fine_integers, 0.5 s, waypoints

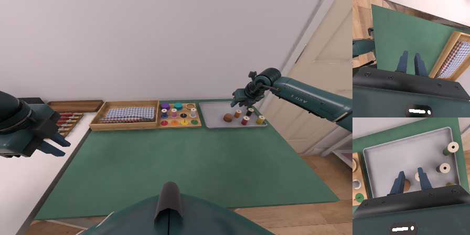R 600 -340 82, 50 0 -87, 1 -100 1, 34. L 317 312 152, 15 0 -99, 99 0 15, 18. Base. Camera 113 -4 436, 75 -3 -66, -4 -100 0
60018,-33973,8160,30274,262,8050,3383,31742,31177,15184,21443,21452,1591,1822,0,0,0

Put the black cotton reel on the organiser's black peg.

59975,-43391,7377,30264,247,8056,3383,31738,31177,15187,21445,21454,1596,1822,-1,-4,-1
